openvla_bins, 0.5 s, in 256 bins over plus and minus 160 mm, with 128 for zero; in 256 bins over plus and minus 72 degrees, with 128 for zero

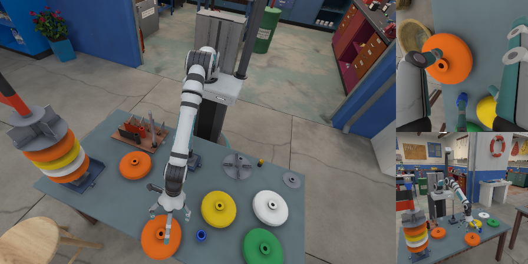R -117 340 772, -17 81 56, 94 -5 35, 124, tips 0 -70 147, 113 -37 129, 41 56 147, -41 57 147, -113 -37 129. Base. Camera 913, 8 -67 -74

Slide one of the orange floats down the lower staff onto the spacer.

128 157 107 123 119 133 200 128 128 128 128 128 128 128 128 128 128 128 128 128 128 128 128 128 128
